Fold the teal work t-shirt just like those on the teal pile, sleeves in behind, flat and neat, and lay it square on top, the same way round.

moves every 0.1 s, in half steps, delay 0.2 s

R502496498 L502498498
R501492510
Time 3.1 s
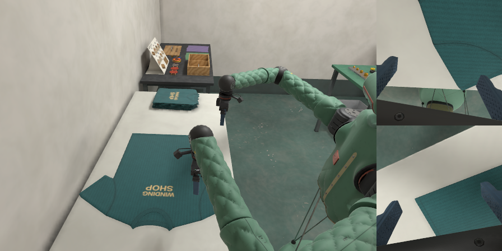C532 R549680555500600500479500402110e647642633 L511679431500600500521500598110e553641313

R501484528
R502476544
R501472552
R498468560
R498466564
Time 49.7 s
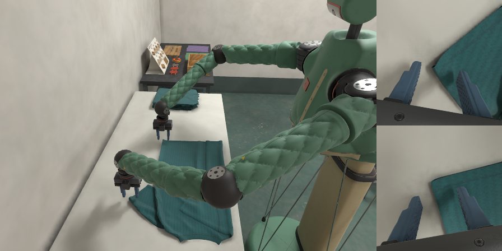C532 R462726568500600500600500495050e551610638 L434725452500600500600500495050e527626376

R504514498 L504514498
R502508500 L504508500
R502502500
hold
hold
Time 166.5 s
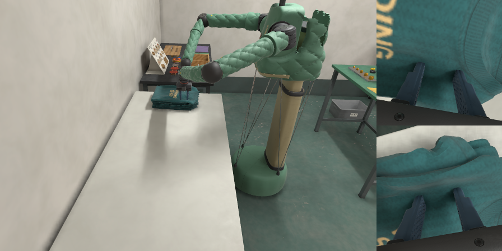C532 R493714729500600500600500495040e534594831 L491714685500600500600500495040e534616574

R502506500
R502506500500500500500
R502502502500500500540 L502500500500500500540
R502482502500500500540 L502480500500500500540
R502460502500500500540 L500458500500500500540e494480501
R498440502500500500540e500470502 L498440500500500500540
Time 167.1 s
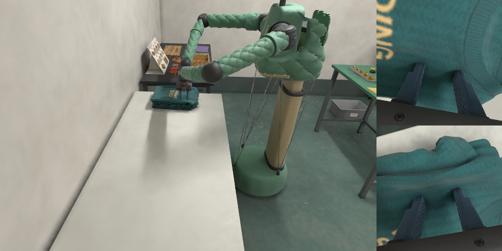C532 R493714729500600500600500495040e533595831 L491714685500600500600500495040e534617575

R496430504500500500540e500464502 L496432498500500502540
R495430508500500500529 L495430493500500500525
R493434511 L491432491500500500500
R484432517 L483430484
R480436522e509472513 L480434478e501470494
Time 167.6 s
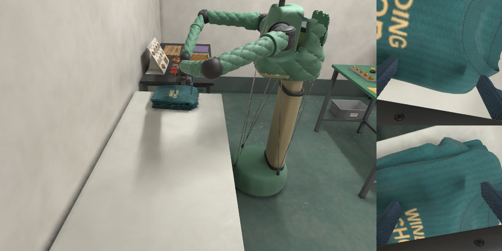C532 R492701730500600500600500495110e535586834 L490701685500600500600500495110e534609572

R477438530e511474515 L477438472e503468490
R475440536e512476517 L473438465e505468486
R474448540 L471444463
R472448544 L468446459
R472454542 L470452459
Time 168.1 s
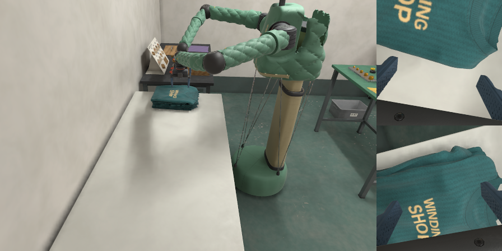C532 R486684737500600500600500495110e539577840 L484684678500600500600500495110e536600567

R474462538 L475464464
R484476525 L484476478
hold
hold
L502498500
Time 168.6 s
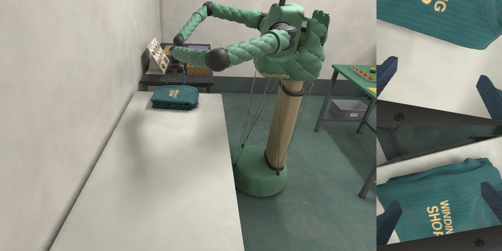C532 R479674746500600500600500495110e544573846 L476674669500600500600500495110e539595561

L502500502500498500460
L496510520500492500460
L488520537500484500460
L485528549500480500460
L483534551500476500463e462522559
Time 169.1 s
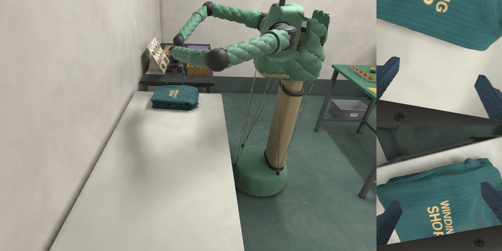C532 R479674747500600500600500495110e544573846 L475674670500600500600500498094e538595563

L485540551500474500500e464530561
L485544549500472502500e468534557
L488550545500472502500
L488548539500472502500
L491552535500472500500
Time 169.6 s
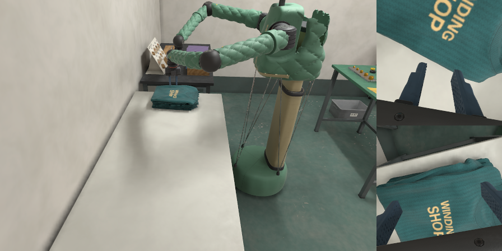C532 R479674747500600500600500495110e544573846 L470685683500600500598500520035e531601575

L493554529500474500500
L496556524500480500500
L496556522502488502500e488536539
L499556516
L499556510
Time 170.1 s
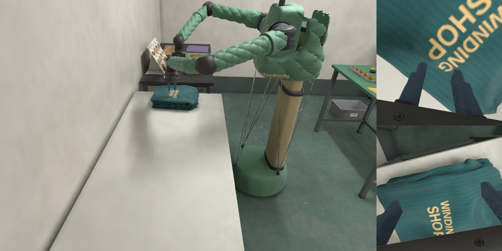C532 R479674747500600500600500495110e544573846 L467700693501600499590500543035e527611585

L502554504
L502546500500500500500
L502524498
hold
L502508498
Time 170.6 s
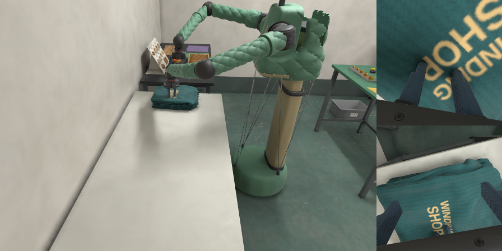C532 R479674747500600500600500495110e544573846 L467714695500600500590500544035e526618590

hold
hold
hold
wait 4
L504484498
L504464500e493486507
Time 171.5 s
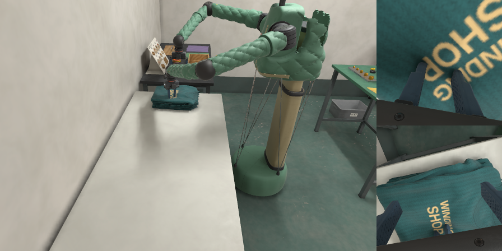C532 R479674747500600500600500495110e544573846 L467715695500600500590500544035e526619590

L508458503
L516460505
L531468511
L544476520
L556490525
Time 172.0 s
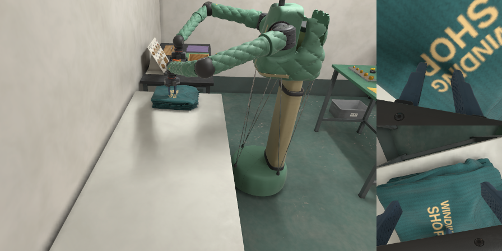C532 R479674747500600500600500495110e544573846 L468708696500600500590500544035e526615589

L562496528e495508516
L562504526e495508516
L556508525
L539520516
L522526506
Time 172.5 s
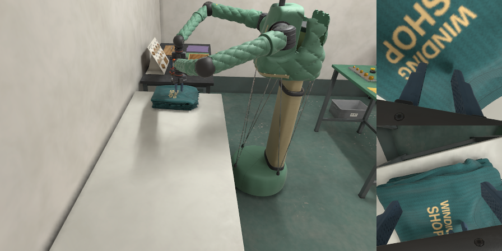C532 R479674747500600500600500495110e544573846 L480705702500600500590500544035e526614589

L508538501
L504540500
L504528500
L502508498
hold
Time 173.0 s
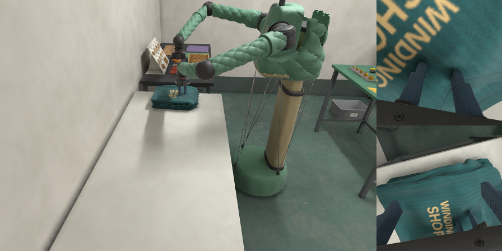C532 R479674747500600500600500495110e544573846 L487713705500600500590500544035e526620591

hold
hold
R502484498 L502480498500500500540
R504468500e497490494 L504454496500500500540
R506460501e500484498 L503434494500500498540
